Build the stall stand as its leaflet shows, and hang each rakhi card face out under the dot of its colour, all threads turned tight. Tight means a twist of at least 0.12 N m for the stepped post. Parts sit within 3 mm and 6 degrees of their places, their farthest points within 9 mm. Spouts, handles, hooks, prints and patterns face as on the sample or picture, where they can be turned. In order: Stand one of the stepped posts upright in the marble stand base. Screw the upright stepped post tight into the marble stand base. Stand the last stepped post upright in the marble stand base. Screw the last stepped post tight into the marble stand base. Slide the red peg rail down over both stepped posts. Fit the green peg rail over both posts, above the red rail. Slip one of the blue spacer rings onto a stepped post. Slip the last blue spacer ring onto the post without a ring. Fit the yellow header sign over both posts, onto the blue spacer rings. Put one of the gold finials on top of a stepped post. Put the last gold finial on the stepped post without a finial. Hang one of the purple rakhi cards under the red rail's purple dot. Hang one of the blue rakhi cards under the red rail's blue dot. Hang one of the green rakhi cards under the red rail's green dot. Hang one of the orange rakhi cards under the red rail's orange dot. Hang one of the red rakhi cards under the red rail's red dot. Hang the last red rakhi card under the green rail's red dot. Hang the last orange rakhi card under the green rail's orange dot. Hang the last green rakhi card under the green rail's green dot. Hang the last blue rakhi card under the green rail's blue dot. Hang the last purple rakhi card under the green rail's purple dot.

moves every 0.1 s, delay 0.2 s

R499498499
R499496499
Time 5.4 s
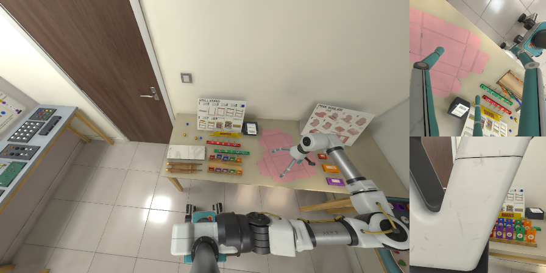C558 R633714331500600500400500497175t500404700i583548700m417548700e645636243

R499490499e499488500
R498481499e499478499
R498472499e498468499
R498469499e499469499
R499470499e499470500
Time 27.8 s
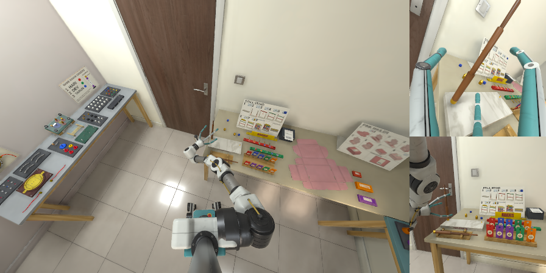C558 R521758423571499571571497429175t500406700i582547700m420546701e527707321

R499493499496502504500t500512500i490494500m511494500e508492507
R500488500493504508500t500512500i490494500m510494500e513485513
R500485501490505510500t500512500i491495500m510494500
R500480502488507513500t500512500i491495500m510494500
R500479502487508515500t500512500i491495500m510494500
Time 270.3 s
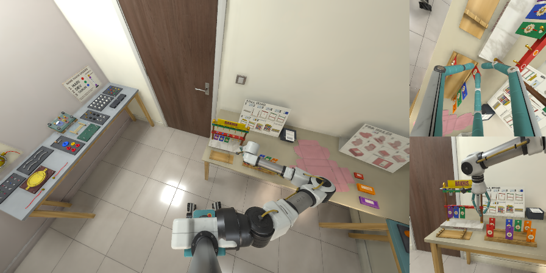C558 R589760368509595530528468591022t500483700i514509700m485509699e641669277

R562498469492501503500
R562498469492501502500
R562500469491501502500
R563501469491502502500
R563503470491502502500
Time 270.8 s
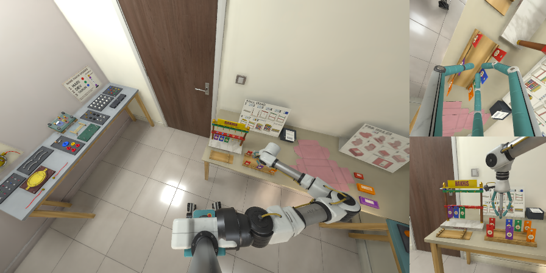C558 R612760356506598520530479593022t500483700i514509700m485509699e645661262

R561504472492501502500
R556507474493501502500
R549509478494501502500
R536511483495501501500
R523511489
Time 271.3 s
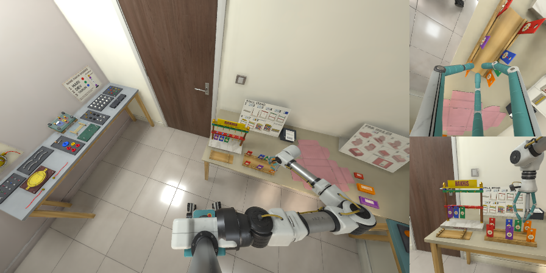C558 R638762344503600508532492594022t500483700i514509700m485509699e646656252

R511508493
hold
R501500498500500500500
hold
hold
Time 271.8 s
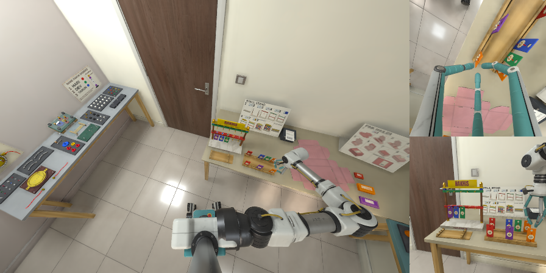C558 R648766339501600503533496594022t500483700i514509700m485509699e646656252

hold
R498503500
R498508500500499499500
R498513500
R498514500
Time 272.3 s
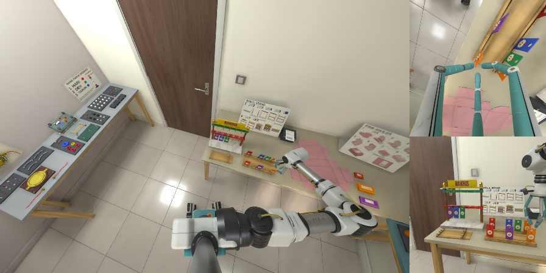C558 R648767339501600503533496594022t500483700i514509700m485509699e646656252

R498513499
R499511499
hold
hold
R499500499
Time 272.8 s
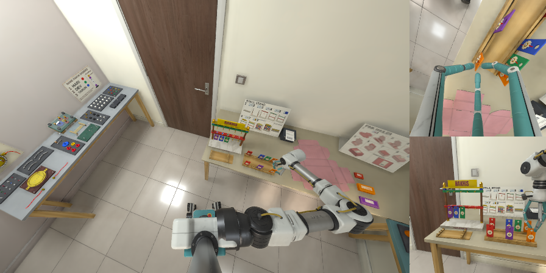C558 R648773339502600503532496595022t500483700i514509700m485509699e646658254

Rt500503500i497498500m502499500
Rt500506500i495497500m504497500
hold
Rt500506500i495497500m504497500
Rt500506500i495497500m504498500
Rt500506500i495497500m504498500
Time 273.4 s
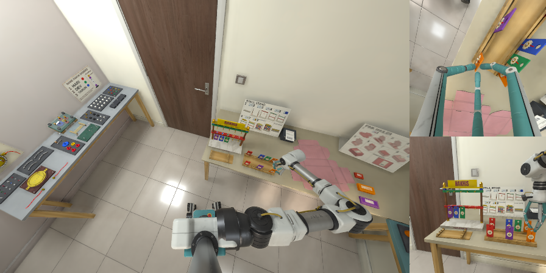C558 R648773340502600503532496595012t500488700i510506700m488507699e646658254

Rt500501500i495496500m504498500
Rt500503499i497497498m502498499
Rt500508497i492494496m507495497
Rt500512496i490493495m509494496
Rt500511496i491493496
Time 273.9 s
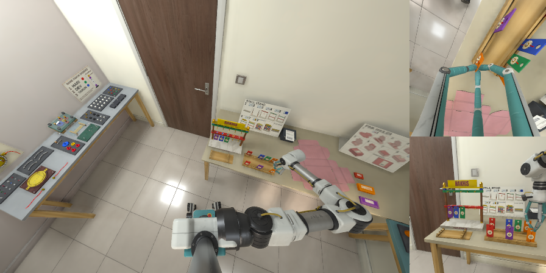C558 R648773340502600503532496595004t500491700i506504701m492505700e646658255

Ri491492496m508493496
hold
hold
R498490499
R496481499
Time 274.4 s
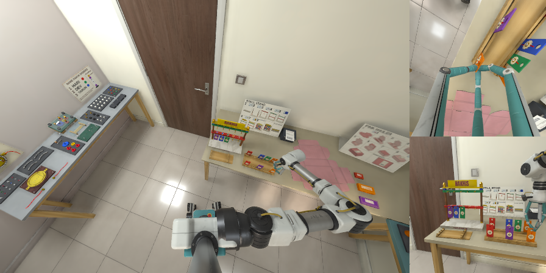C558 R648773340502600503532496595001t500493700i504505699m494505699e646658255

R488474504502500500500i492491496m506492497
R477473510503499500500
R461476519504499499500
R449480526505499498500
R440484530506499498500
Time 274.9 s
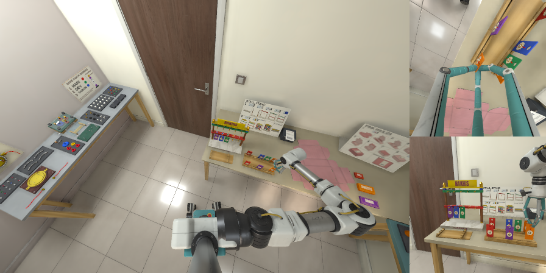C558 R645767341502600505532495595001t500493700i504504699m494504699e646656253

R437488532507498498500
R436490533507498498500i493490496e495512530
R436493534507498498500e493513535
R436494535507499498500e491513538
R436495535507499498500e489514540
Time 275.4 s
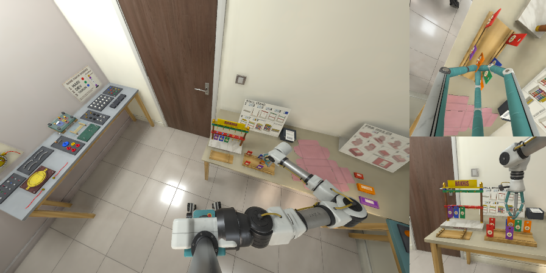C558 R623761354505599513529486595001t500493700i504504699m494504699e645660261

R437495536508499499500
R437496536508498499500
R438497537508498499500
R438498538507498498500
R440499540507499498500i494491496m505493497
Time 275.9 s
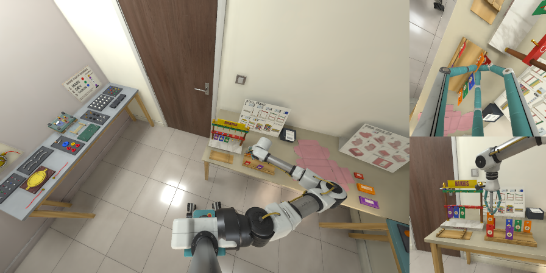C558 R597759370507597523527476593001t500493700i505504699m494504699e640667278

R442499541507499498500
R447499540507499498500e469516543
R456499537506498499500e471512537
R469499532505499499500e477507528
R482499524
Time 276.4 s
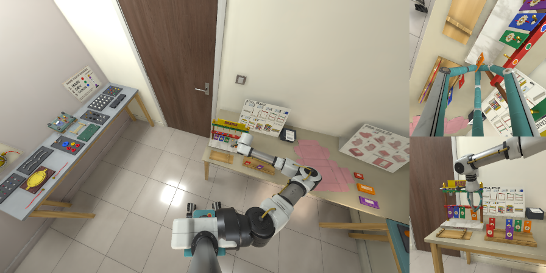C558 R573759387509594532524467591001t500493700i505504699m494504699e628675298

R492499514
R497498506
hold
hold
Rt500511496i495491497m504492498
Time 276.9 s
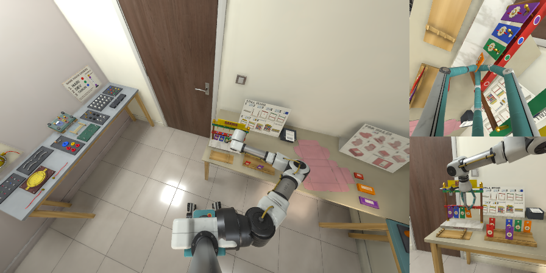C558 R566759396509593536523463590001t500493700i505504699m494504699e622677306

hold
R499499501
R500499506499499500500
R501499510499498499500
R502499512500499499500
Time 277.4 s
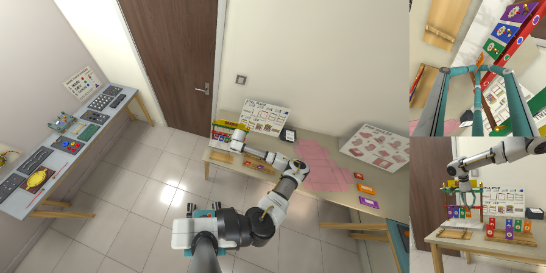C558 R566759397509593536523463590001t500493700i505504699m493504699e622677306

R502500511502499499500
R502500509503500499500
R501500506504500499500
R500500504504500499500
R500500503504500499500
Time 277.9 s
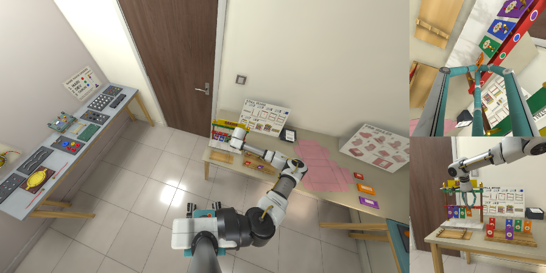C558 R567760402510592537522461590001t500493700i505504699m493504699e620677308

R500500502503500499500
R500500502503500499500
hold
hold
hold
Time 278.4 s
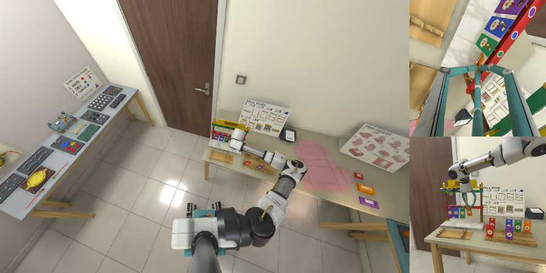C558 R567760404511590542521457588001t500493700i505504699m493504699e620678307

hold
Rt500506498i498495499m502496499
Rt500501500i500500501m501500500
Rt500499500i501501500m499500500
Rt500499500i502501500m498501500
Rt500498499i503501499
